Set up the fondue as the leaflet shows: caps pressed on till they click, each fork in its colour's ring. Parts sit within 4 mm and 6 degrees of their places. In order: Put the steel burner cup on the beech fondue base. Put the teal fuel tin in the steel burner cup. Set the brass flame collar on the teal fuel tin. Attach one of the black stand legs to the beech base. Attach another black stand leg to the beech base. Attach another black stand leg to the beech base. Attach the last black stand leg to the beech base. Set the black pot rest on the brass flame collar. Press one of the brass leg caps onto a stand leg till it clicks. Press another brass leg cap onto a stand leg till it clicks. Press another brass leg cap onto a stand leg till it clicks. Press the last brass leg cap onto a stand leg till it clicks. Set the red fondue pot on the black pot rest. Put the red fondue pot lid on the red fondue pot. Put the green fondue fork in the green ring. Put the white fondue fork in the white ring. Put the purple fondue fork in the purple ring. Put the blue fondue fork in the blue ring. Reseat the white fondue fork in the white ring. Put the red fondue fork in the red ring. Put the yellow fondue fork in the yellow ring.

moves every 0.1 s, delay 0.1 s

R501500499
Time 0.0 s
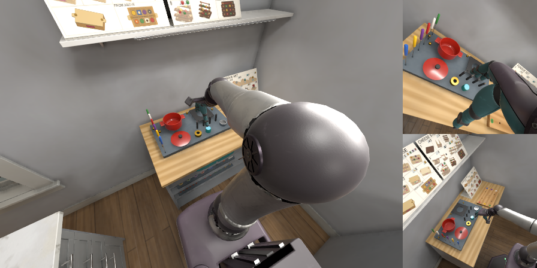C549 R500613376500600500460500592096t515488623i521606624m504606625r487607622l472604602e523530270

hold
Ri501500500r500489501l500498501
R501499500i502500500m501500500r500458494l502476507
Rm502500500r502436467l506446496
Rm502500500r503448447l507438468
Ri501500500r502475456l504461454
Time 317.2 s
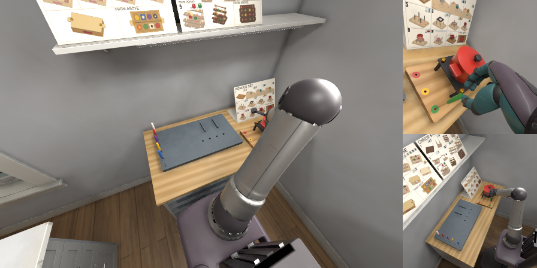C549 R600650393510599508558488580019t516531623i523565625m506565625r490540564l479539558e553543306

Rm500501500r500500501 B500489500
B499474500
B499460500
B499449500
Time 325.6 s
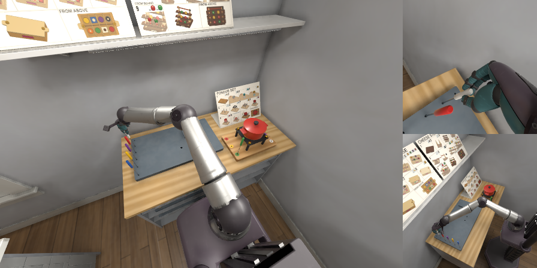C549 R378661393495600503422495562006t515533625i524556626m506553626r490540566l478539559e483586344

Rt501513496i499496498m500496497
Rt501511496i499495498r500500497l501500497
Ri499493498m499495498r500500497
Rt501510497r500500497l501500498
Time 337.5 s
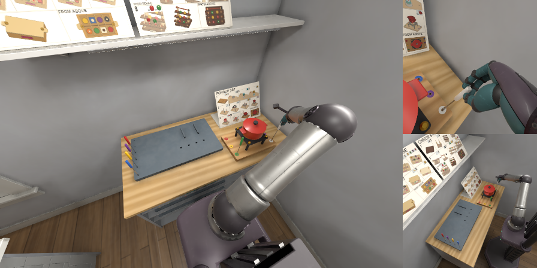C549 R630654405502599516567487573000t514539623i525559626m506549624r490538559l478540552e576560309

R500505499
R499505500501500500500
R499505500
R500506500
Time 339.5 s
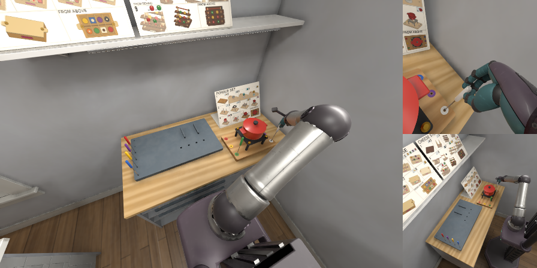C549 R630659406501598519567485573000t515540623i525560626m506549624r490538559l478540552e577562312

Rt500499500i499503500
Rt500499500i499503500m501503500
Ri499503500
Ri500502500m500503500
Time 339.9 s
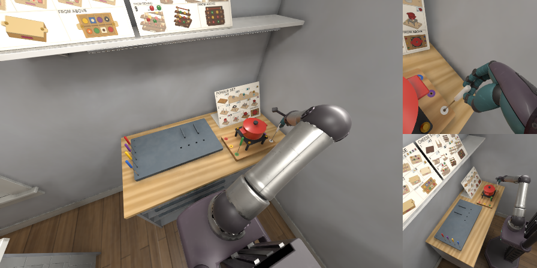C549 R631659406501598518567485573004t515539623i525564627m507553624r490538559l478540552e577562312

Rt500501500i500503500m499503500
Ri499503500
Rm499503500
Ri499503500m499503500
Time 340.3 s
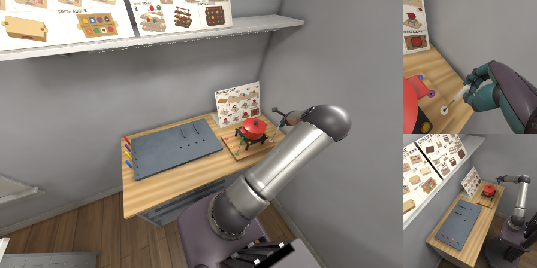C549 R631659406501598519567485573007t515540623i524568627m506556624r490538559l478540552e577562312

Ri499503500
Rm499503500
Ri499503500
Ri499503500m499503500
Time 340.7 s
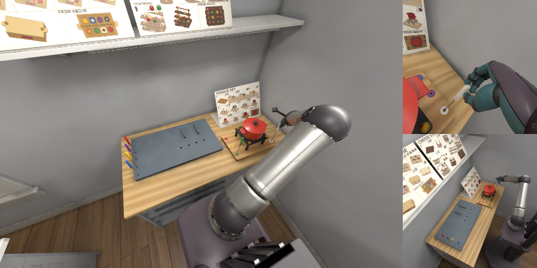C549 R631659406501598519567485573010t515540623i523571627m505559624r490538559l478540552e577562312

Rt500493501i499503500m500503500
Rt500492501i498503499m500503500
Rt500492501m500504500
Rt499492501i499502500m500504501
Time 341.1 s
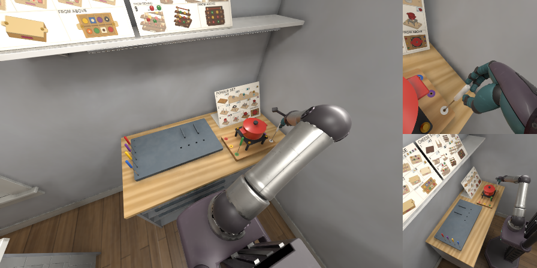C549 R631659406501598519567485573020t515534624i521575626m505563624r490538559l478540552e577562312

Rt499492501i500500499m500504501
Rt499492501m500504501
Rt499493500m500504501
Rt499494499m500504500
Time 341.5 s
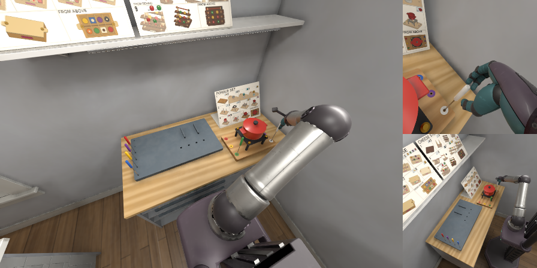C549 R631659406501598519567485573031t513525625i521575625m504568625r490538559l478540552e577562312

Rm500504500
Rt500498500m500504500
Rm500504500
hold
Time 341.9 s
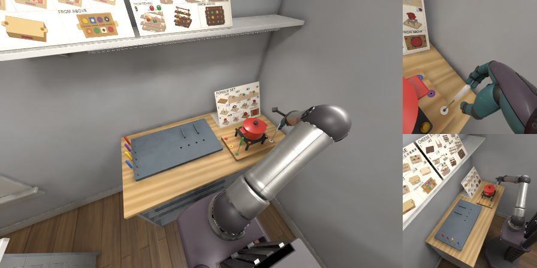C549 R631659406501598519567485573039t513520624i521575625m504573625r490538559l478540552e577562312

hold
R499488499t502502500i503497500m502497500r500503508l501499508
R498476498
R491469497500499500500t502501500i502501500m501501500r500502506
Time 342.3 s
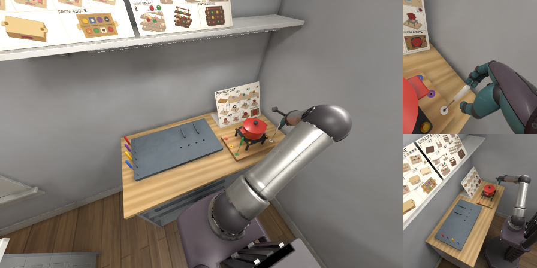C549 R630658406501598518567485573037t514521624i523574625m505573625r490539563l479539556e577562311

R480470495500497500500t501506499i500499500m500499500r500501501l500500501
R463475494500493500500t501500500i500501500m500501500l500500501
R448480491499490499500t501503500i500498500m500497500l500500499
R436484489499487499500t501506499i500496500m500496499r500500497l500500498
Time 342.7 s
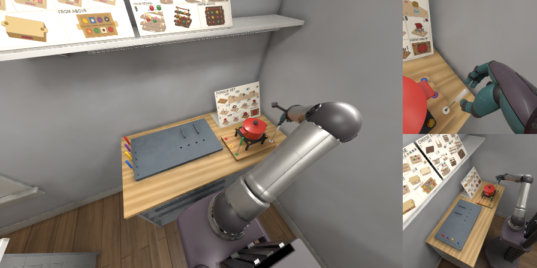C549 R624649405501598519564485576034t515524624i524573625m506573625r490540566l479539560e574556307

R430487488499486499500t501510498i499495500m500494499l501500497
R427490487499486499500t499497500i500499500m500501500r500500501l500500501
R427492487499486499500t499493501r500500502
R426494487499486499500m500503501l500500502
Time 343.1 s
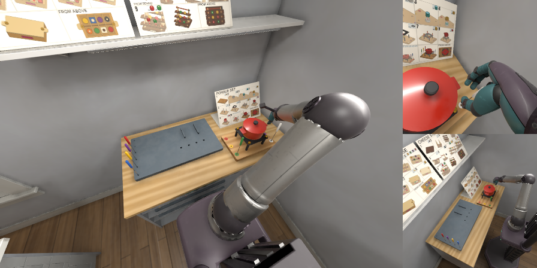C549 R602645401500598518552485584027t516528623i523570625m506569624r490540565l479539558e566547301

R426495488499486499500r500500501
R426496488499486499500
R427496487499486499500
R427497487499485500500
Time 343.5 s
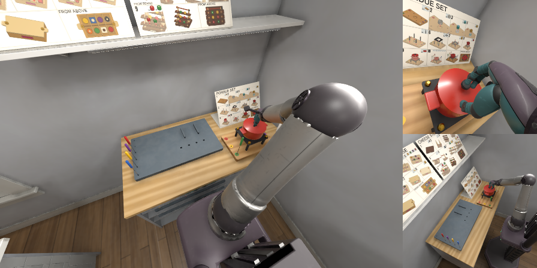C549 R579643398499599517538485591034t515522624i524571625m506571625r490540566l479539560e555541298

R427497487499485500500
R426498487499485499500
R426498487499486499500
R426498488499486499500
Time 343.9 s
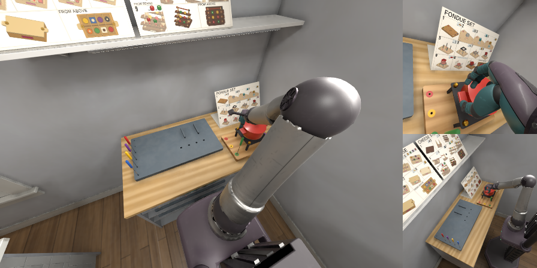C549 R555642394497599515522486596034t515522624i524571625m506571625r490540566l479539560e546536295

R427499487499486499500
R427499488499486499500
R427499487499486499500
R427499488499486499500
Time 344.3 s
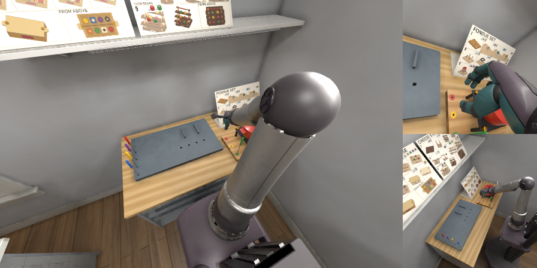C549 R532642390497599514507486599034t515522624i524571625m506571625r490540566l479539560e536533293

R427499487499485499500
R427500487499485499500
R427500487499486500500
R427500488499486500500
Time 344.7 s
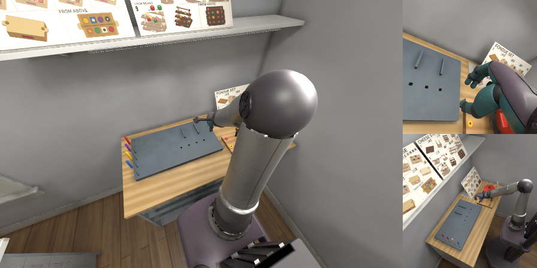C549 R509642386496599512491488599034t515522624i524571625m506571625r490540566l479539560e527532291

R427499488499486499500
R427500488499485499500
R427500487499485499500
R427501487499486499500
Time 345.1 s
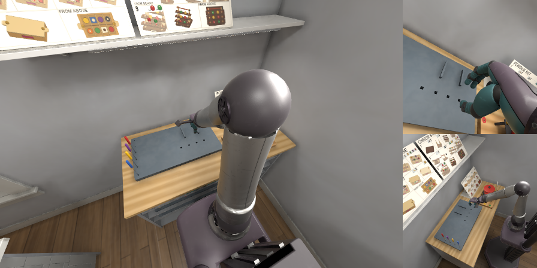C549 R486642383495599510475489596034t515522624i524571625m506571625r490540566l479539560e519532291

R427500487500486499500e478504508
R427501486500486499500e479505511
R427500487500486500500e481506513
R428501487499486500500e479508516
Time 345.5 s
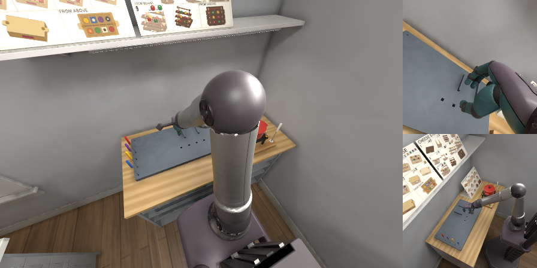C549 R462642379495600509461490591034t515522624i524571625m506571625r490540566l479539560e511533294

R428502487499486499500
R428502487499485499500
R428502487499485499500
R429503488499486500500
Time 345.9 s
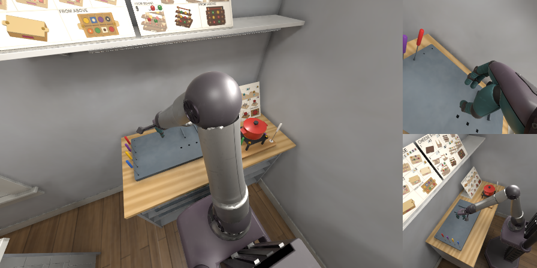C549 R439643375495600507446492584034t515522624i524571625m506571625r490540566l479539560e504536299

R428504488499486500500
R428505487500486500500
R429506488500486499500
R430508487500486499500
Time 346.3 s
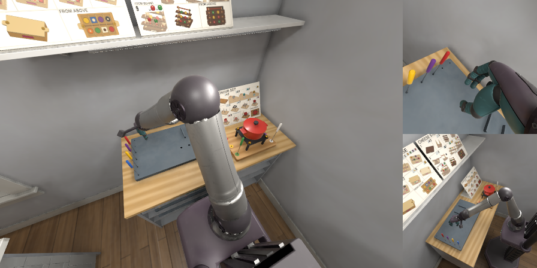C549 R415645371495600505434493575034t515522624i524571625m506571625r490540566l479539560e497541307

R434511488499487499500
R444515490499489500500
R457517492499491500500
R474513495
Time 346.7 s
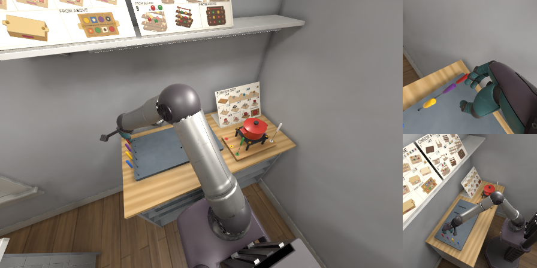C549 R395649368496600503424495565034t515522624i524571625m506571625r490540566l479539560e487550315

hold
R497502499
R500500499
hold
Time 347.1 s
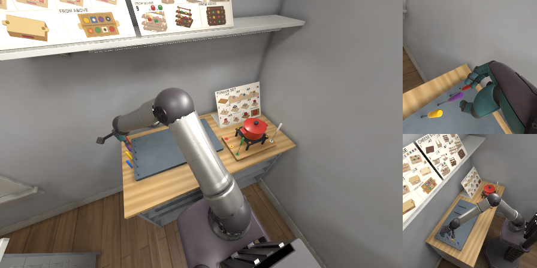C549 R390652367496600503422495562034t515522624i524571625m506571625r490540566l479539560e483554317

hold
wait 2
R503499500
R504499500
hold
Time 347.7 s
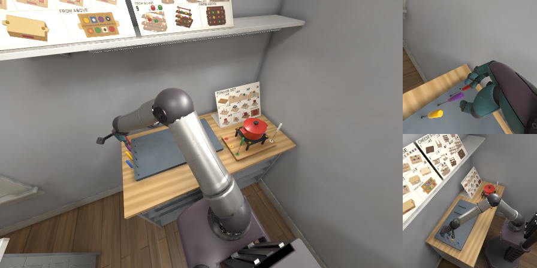C549 R390652367496600503422495562034t515522624i524571625m506571625r490540566l479539560e483554317

hold
R502498500
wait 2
R501508498t500505500i500496500m500495500
R500518496501500501500
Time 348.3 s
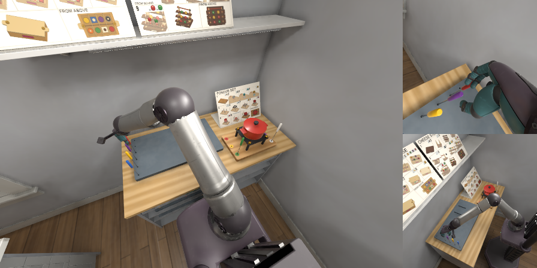C549 R390652367496600503422495562034t515522624i524571625m506571625r490540566l479539560e483554317

R500525496m500495500
R500525496t500504500i500496500m500495500
R501518498t500503500i500496500m500495500
Rt500504500m500495500
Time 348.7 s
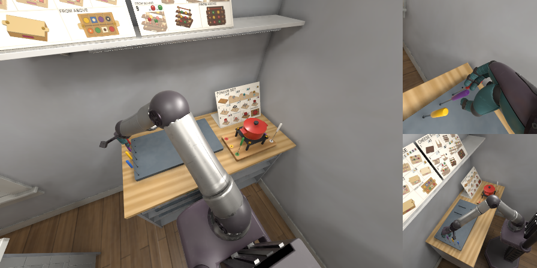C549 R390658366496600504422494562024t515527624i524566625m506565625r490540566l479539560e479556316

Rt500504500i500496500m500495500
Rt500504500i500496500m500495500
Rt500504500i500496500m500495500
Rt500504500i500496500m500495500
